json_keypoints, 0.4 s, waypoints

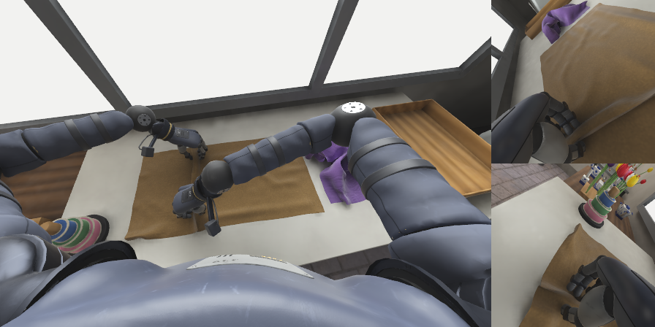R 248 172 15, 1 -1 -100, -18 98 -1, 20, tips 15 29 124, 21 65 125, 4 64 125, -13 58 122, -28 60 109. L 462 214 15, 1 1 -100, -22 98 1, 18, tips 15 -29 124, 21 -64 125, 4 -60 125, -13 -57 122, -28 -60 109. Base. Head 3 58. Camera 117 3 534, 53 3 -85, 6 -100 0
{"right": {"points": [247.2, 172.8, 134.9, 251.8, 151.9, 15.2, 244.5, 191.4, 14.7], "thumb": [14.9, 29.2, 124.5], "index": [20.6, 65.0, 125.1], "middle": [4.2, 63.8, 125.0], "ring": [-12.7, 58.5, 121.9], "little": [-27.8, 59.8, 108.9]}, "left": {"points": [460.6, 213.3, 134.7, 457.4, 233.2, 14.8, 465.9, 195.7, 14.5], "thumb": [15.0, -28.7, 124.2], "index": [20.9, -63.8, 124.7], "middle": [3.9, -60.5, 124.9], "ring": [-12.7, -57.4, 122.1], "little": [-27.9, -60.1, 109.0]}, "base": [0.0, 0.0, 0.000], "head": [0.059, 1.013]}

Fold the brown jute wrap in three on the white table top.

{"right": {"points": [249.5, 167.1, 129.8, 252.8, 151.9, 10.1, 247.9, 178.4, 9.6], "thumb": [15.3, 37.0, 124.5], "index": [20.6, 58.7, 125.1], "middle": [4.2, 56.5, 125.1], "ring": [-12.7, 48.8, 122.0], "little": [-27.8, 51.7, 109.0]}, "left": {"points": [461.7, 209.3, 130.4, 460.0, 220.4, 10.5, 464.4, 200.8, 10.3], "thumb": [14.7, -35.0, 124.1], "index": [20.9, -60.6, 125.6], "middle": [3.9, -53.8, 124.9], "ring": [-12.7, -47.8, 121.2], "little": [-27.5, -52.0, 109.1]}}
